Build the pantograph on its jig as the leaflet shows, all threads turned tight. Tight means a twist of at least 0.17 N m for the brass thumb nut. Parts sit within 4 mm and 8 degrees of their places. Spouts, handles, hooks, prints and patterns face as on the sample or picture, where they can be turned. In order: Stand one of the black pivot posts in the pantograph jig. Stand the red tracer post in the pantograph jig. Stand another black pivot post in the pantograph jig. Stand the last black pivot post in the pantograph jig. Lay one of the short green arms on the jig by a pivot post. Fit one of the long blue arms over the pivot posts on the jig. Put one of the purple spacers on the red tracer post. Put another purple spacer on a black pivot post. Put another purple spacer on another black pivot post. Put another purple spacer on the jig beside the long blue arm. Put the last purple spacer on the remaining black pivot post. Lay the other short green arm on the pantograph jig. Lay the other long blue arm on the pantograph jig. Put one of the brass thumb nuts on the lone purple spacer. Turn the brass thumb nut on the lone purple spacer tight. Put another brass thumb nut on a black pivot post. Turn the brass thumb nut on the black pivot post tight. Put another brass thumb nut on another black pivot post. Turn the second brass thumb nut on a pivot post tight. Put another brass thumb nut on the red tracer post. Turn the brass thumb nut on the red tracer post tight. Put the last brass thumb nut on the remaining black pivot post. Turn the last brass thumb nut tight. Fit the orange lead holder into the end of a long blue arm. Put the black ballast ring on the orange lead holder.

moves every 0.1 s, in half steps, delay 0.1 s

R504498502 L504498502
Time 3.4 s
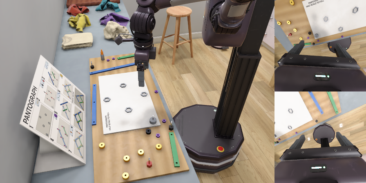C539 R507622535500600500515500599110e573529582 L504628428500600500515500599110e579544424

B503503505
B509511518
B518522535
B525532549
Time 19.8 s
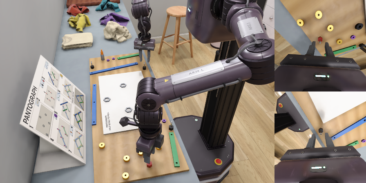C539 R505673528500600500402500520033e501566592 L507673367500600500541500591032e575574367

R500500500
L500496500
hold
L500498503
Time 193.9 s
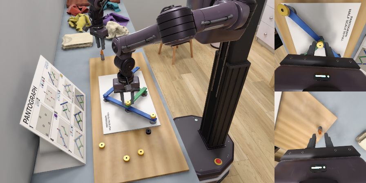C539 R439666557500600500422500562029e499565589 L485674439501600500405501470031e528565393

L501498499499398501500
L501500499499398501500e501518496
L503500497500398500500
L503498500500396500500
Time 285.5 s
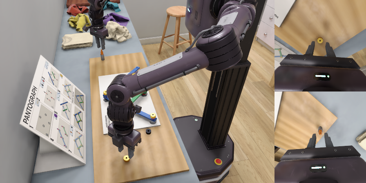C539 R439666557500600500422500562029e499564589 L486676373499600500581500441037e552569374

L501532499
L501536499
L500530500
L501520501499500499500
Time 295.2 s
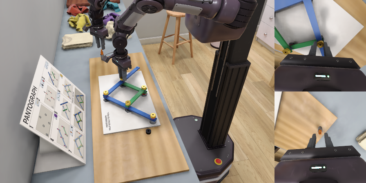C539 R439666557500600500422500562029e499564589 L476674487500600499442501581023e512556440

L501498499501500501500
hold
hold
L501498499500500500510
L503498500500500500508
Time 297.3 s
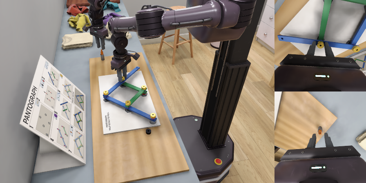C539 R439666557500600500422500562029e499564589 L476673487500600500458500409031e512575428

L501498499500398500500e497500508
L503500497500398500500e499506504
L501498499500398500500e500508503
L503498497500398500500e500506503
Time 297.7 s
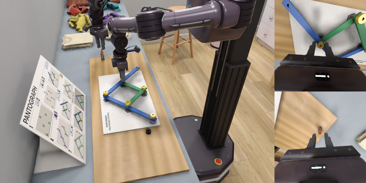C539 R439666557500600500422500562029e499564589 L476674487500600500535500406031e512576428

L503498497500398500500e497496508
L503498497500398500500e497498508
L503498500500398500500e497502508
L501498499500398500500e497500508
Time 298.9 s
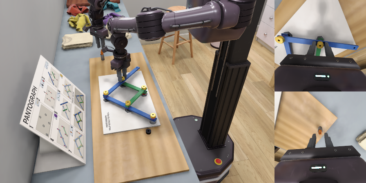C539 R439666557500600500422500562029e499564589 L475674486500600500542500591031e512576428

L503500497500480500500
hold
L504498499500500500469
hold
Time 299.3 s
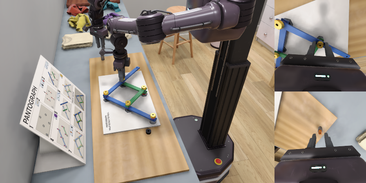C539 R439666557500600500422500562029e499564589 L475673486500600500516500599031e512578428

hold
hold
hold
hold
L501500499500508500500
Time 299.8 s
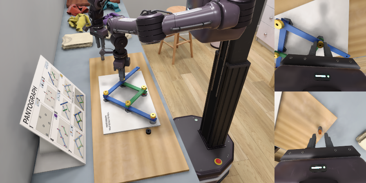C539 R439666557500600500422500562029e499564589 L475673486500600500517500599023e512578428

L501500499500544500500e497486511
L501500499501582501500
L501500499501598501500
L501500499499602501500e496472518
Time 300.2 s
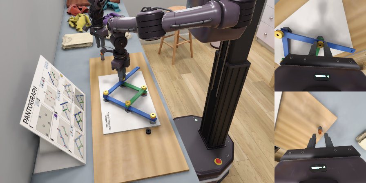C539 R439666557500600500422500562029e499564589 L476673486501600500547499588023e512575429

L503500500499604501500
L501500499501602501500
L501500499501602501500e498468516
L503500500501602501500
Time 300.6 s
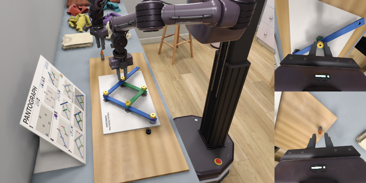C539 R439666557500600500422500562029e499564589 L476673486501600500596500529023e511569431

L501500501501602501500
L501500501500602500500e501470524
L503500500501602501500
L503500500501602501500e501488513
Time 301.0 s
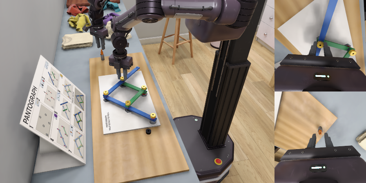C539 R439666557500600500422500562029e499564589 L475673486501600499583499444023e511560437

L503500500501602501500e500502503
L503500500501602501500e499508501
L503500500501604499500e499506501
L503500500501604499500e499506504
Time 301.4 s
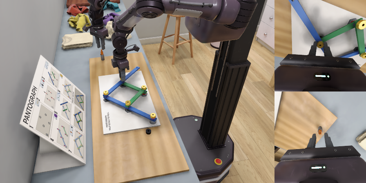C539 R439666557500600500422500562029e499564589 L475673486500600499529499404023e511559437

L503500500503602500500e499508501
L503500500501602501500e499508501
L503500500500602500500e500502503
L503500500501602499500e500502503
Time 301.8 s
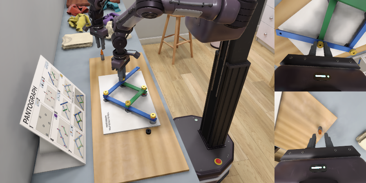C539 R439666557500600500422500562029e499564589 L475673486500600499452499412023e511559437

L503500500501602499500e499508501
L503500500501602499500e499508501
L503500500501602499500e500502503
L503500500500604500500e500500506
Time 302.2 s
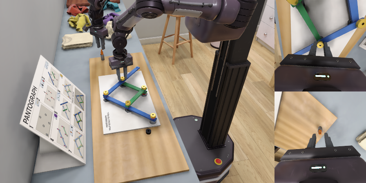C539 R439666557500600500422500562029e499564589 L475673486500600500404500471023e511559437

L503500500500604500500e499506501
L503500500501602499500
L503500500501602499500
L503500500500596500500
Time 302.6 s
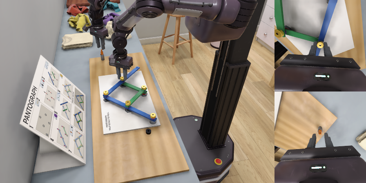C539 R439666557500600500422500562029e499564589 L475673486500600500412500547023e511558437

L504500499500558500500
L504500499500520500500
hold
hold
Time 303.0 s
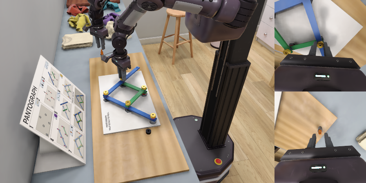C539 R439666557500600500422500562029e499564589 L475673486500600500442500582023e512554441

L501500499500500500510
L501500499500500500508
hold
hold
L503498497
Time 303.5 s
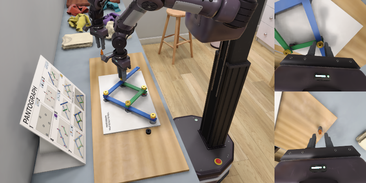C539 R439666557500600500422500562029e499564589 L475674487500600500443500582033e512554441

hold
L503498497500476500500
L501498499500434500500
L501498499500406500500
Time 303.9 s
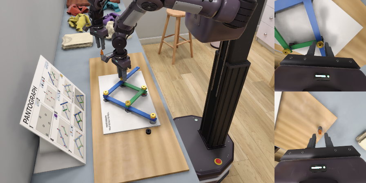C539 R439666557500600500422500562029e499564589 L476673487500600500437500577031e512555440

L501498499500398500500
L503500497500398500500
L504500499500398500500
L504498499500398500500
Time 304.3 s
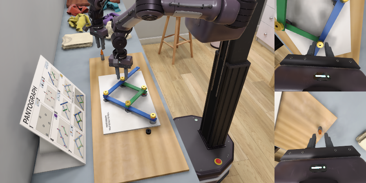C539 R439666557500600500422500562029e499564589 L475673487501600500401500514031e511562435

L501498499499398501500
L501500499499398501500
L501500499500398500500
L501498499500398500500
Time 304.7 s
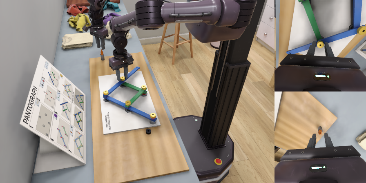C539 R439666557500600500422500562029e499564589 L475674486500600500427500432031e511571430

L504498499500398500500
L504498499500398500500
L503498497499398501500e500514503
L501500499499398501500e500504506
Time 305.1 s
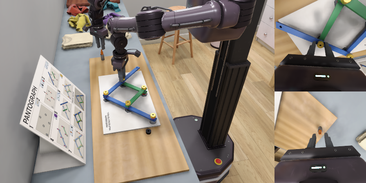C539 R439666557500600500422500562029e499564589 L475673487500600500496500400031e512576428

L503500500500398500500e500496506
L504498499500398500500e500500503
L503498497500398500500e500502503
L501498499500398500500e500500506
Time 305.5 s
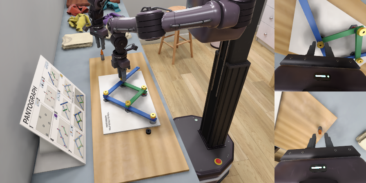C539 R439666557500600500422500562029e499564589 L475674487500600500560500420031e512576429

L501498499500398500500e499502507
L504500499500398500500e500502503
L504498499500398500500e500500503
L501496499500398500500e499500507
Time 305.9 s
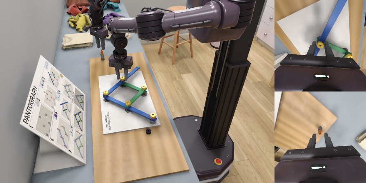C539 R439666557500600500422500562029e499564589 L476674486500600500600500496031e512576428

L501498499500396500500e499502507
L504500499500396500500e500506503
L504500499500398500500e500504503
L501498499500398500500e499502507
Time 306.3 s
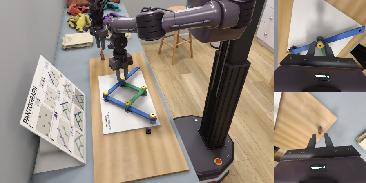C539 R439666557500600500422500562029e499564589 L475674486500600500580500561031e512576428

L501498499500398500500e499500507
L504498499500422500500
L504498499500462500500
hold
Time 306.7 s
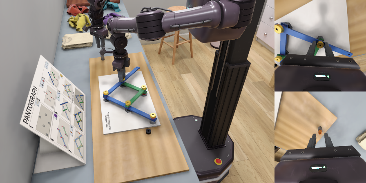C539 R439666557500600500422500562029e499564589 L476673487500600500518500598031e512577428

hold
L501498499500502500469
hold
hold
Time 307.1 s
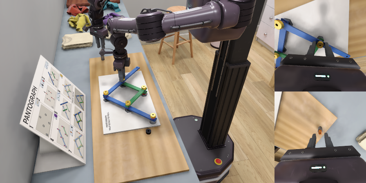C539 R439666557500600500422500562029e499564589 L475673486501600500517500599031e512577428

hold
hold
hold
L504500499500522500500
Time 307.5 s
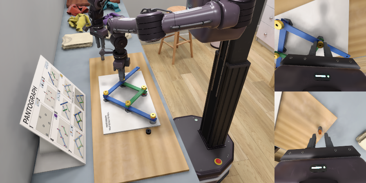C539 R439666557500600500422500562029e499564589 L475673486501600500517500599023e512577428

L504500499501564501500e494480511
L504500499501594501500
L503500500500602500500
L503500500499602501500
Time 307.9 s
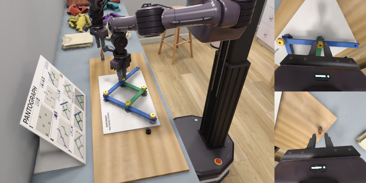C539 R439666557500600500422500562029e499564589 L475673486500600500564500577023e511573429

L501500499500602500500e497468520
L501500499500602500500
L501500499501602501500
L501500499501602501500
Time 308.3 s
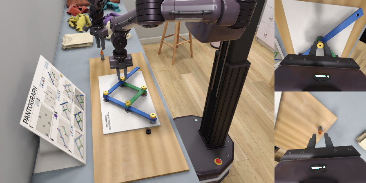C539 R439666557500600500422500562029e499564589 L476673486501600500600499510023e511566433

L501500499501604501500e501470524
L501500499501602501500e501478518
L501500499501602501500e500496508
L501500499501602501500e500500506
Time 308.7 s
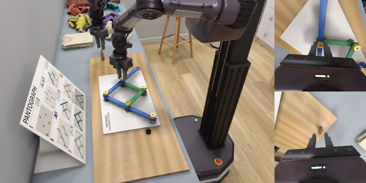C539 R439666557500600500422500562029e499564589 L476673486501600500577500436023e511560436

L501500499501602501500e499506504
L503500500501602501500e499508501
L501500501501602501500e499508501
L501500501501602501500e500502503
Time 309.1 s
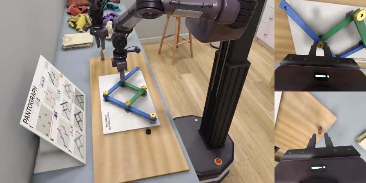C539 R439666557500600500422500562029e499564589 L476673486500600500510500400023e511560437

L501500501501602499500e500502503
L503500500501604499500e499510499
L503500500501604501500e499508499
L503500500503602500500e500500503
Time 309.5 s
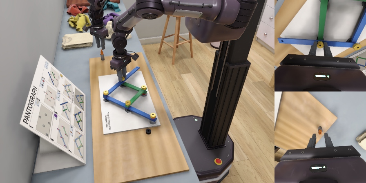C539 R439666557500600500422500562029e499564589 L475674486500600499436499423023e511560437

L503500500501602499500e500500503
L503500500500602500500e499508501
L503500500500602500500e499508501
L503500500501602499500e499506504
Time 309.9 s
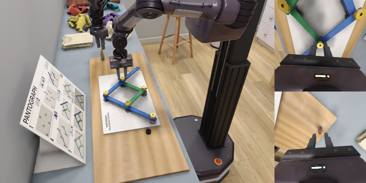C539 R439666557500600500422500562029e499564589 L475674486500600499400500500023e511560437

L503500500501602499500e500502503
L503500500500602500500
L503500500500602500500
L503500500500580500500
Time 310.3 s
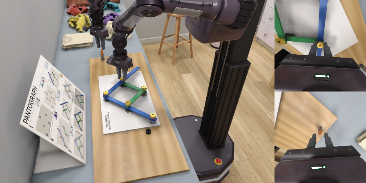C539 R439666557500600500422500562029e499564589 L475674486500600500429500571023e512556439

L503500500500538500500
hold
hold
L504500499500500500510
L504500499500500500508
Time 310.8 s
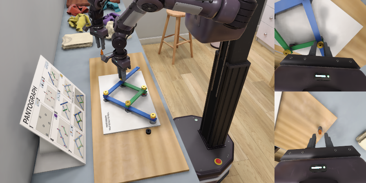C539 R439666557500600500422500562029e499564589 L475674486500600500443500582023e512555440

hold
hold
hold
L501498499500498500500
L501498499500492500500
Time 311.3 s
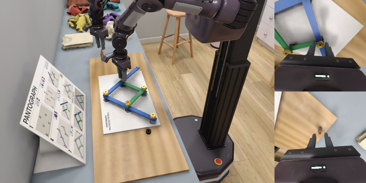C539 R439666557500600500422500562029e499564589 L476674487500600500443500582031e512555440

L501498499500456500500
L503498497500416500500
L503498497500400500500
L501498496500398500500
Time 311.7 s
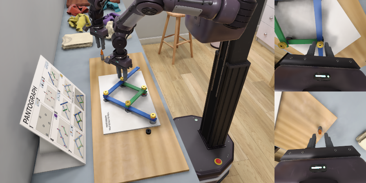C539 R439666557500600500422500562029e499564589 L476674487500600500419500559031e512558438

L501500499501398501500
L501500499499398501500
L501498499500398500500
L503498500500398500500
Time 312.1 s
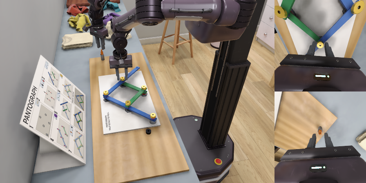C539 R439666557500600500422500562029e499564589 L475674486500600500403500475031e511567432

L504500499500398500500
L503500497500398500500
L501498499500398500500
L503498500499398501500
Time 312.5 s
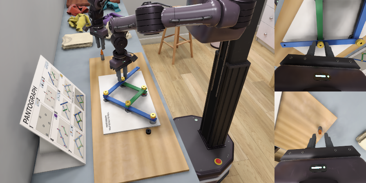C539 R439666557500600500422500562029e499564589 L475674486500600500441500419031e511573429

L504498499499398501500e501510501
L503498497500398500500e500504503
L501498499500398500500e499504507
L503500500500398500500e500506506
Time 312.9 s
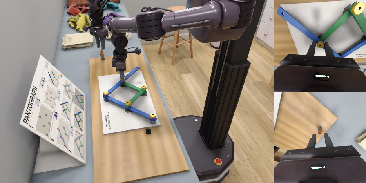C539 R439666557500600500422500562029e499564589 L475674486500600500516500401031e512576428

L503498500500398500500e499502507
L503498497500398500500e500502503
L503498497500398500500e499504504
L504500499500398500500e499496507
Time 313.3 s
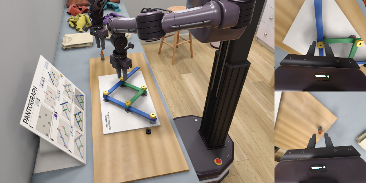C539 R439666557500600500422500562029e499564589 L475674487500600500581500441031e512577428

L503500500500398500500e500500506
L501498499500398500500e499500507
L503498497500396500500e499500504
L503498497499398501500e500506503
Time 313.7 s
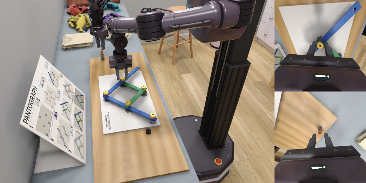C539 R439666557500600500422500562029e499564589 L475674487500600500599500515031e512576429

L504498499500398500500e500502503
L503498500500396500500e500502506
L501498499500398500500e500498506
L501500499500406500500
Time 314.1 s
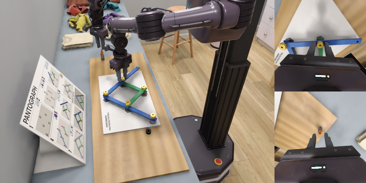C539 R439666557500600500422500562029e499564589 L475674486500600500559500581031e512576429

L503498497500442500500
L504500499500480500500
hold
L503498497500500500469
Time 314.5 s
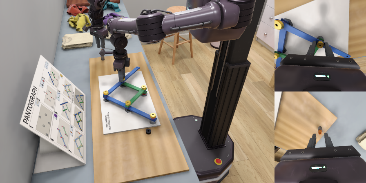C539 R439666557500600500422500562029e499564589 L475674487500600500517500599031e512578428

L503498497
hold
hold
L503498500500508500500
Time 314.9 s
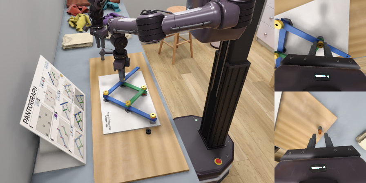C539 R439666557500600500422500562029e499564589 L475674486500600500517500599023e512578428

L503498500500542500500
L503498500501580501500e496478510
L503498500501598501500
L503498500500600500500e497472517
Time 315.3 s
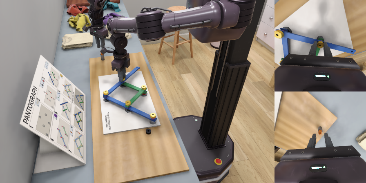C539 R439666557500600500422500562029e499564589 L475674486500600500547500588023e512575429

L501498499500600500500
L501498499500598500500e497470517
L501498499501598501500
L503498500501600501500
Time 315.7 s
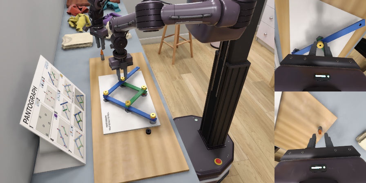C539 R439666557500600500422500562029e499564589 L475674486501600500595500532023e511569432

L503498500501600501500e500472523
L503498500500600500500
L503498500500600500500
L503498500501600501500e501488513
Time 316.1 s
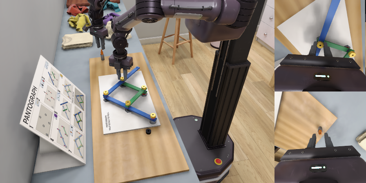C539 R439666557500600500422500562029e499564589 L475674486500600499586499448023e511560437

L501498499503600500500e500502503
L501498499501598499500e500504497
L503498500501598501500e500502500
L503498500501600501500e500502500
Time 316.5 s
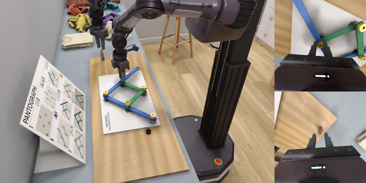C539 R439666557500600500422500562029e499564589 L475674486500600500526499404023e511560437

L503498500500600500500e499508501
L503498500501600499500e499508501
L503498500501600499500e499506501
L503498500501600499500e499506504
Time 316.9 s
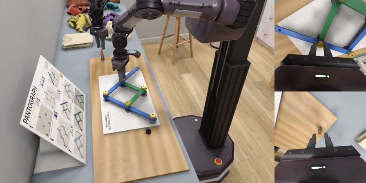C539 R439666557500600500422500562029e499564589 L475674486500600500461500408023e511560436

L503498500501600499500e500502503
L503498500501600499500e499508504
L503498500501600499500e499504507
L503498500501600499500e500498508
